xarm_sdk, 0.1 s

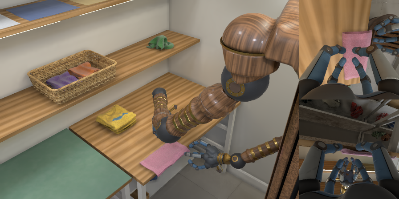R 481 -108 3, 93 14 -34, 7 84 54, 65, tips 0 -42 179, 42 0 179, 0 42 179, -42 0 179. L 629 -61 80, -14 -5 -99, -69 -71 14, 35, tips 0 27 179, 27 0 179, 0 -27 179, -27 0 179. Base. Camera -220 915 1196, 59 -59 -55, -72 -70 -3
right.set_servo_cartesian([480.9, -107.7, 2.8, 121.8, 50.3, 123.9])
right.set_gripper_position(282)
right.move_thumb(0.0, -42.1, 178.9)
right.move_index(42.1, -0.2, 178.8)
right.move_middle(0.3, 42.3, 179.0)
right.move_ring(-42.5, 0.2, 179.0)
left.set_servo_cartesian([629.4, -60.6, 79.8, 172.1, 3.6, -44.9])
left.set_gripper_position(152)
left.move_thumb(0.0, 27.4, 179.0)
left.move_index(27.1, 0.0, 179.0)
left.move_middle(0.2, -27.1, 178.6)
left.move_ring(-27.1, 0.1, 178.9)
base.move(0.0, 0.0, 0.0)

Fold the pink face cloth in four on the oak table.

right.set_servo_cartesian([481.1, -107.7, 0.2, 118.9, 47.2, 120.3])
right.move_thumb(0.0, -42.2, 178.9)
right.move_index(42.2, -0.2, 178.7)
right.move_middle(0.3, 42.4, 178.9)
right.move_ring(-42.6, 0.2, 178.9)
left.set_servo_cartesian([636.1, -78.2, 70.8, 173.1, 4.1, -44.8])
left.set_gripper_position(151)
left.move_thumb(0.0, 27.8, 179.0)
left.move_index(27.7, 0.0, 179.0)
left.move_middle(0.2, -26.8, 178.6)
left.move_ring(-27.6, 0.1, 178.9)
base.move(-0.3, 0.0, 0.0)
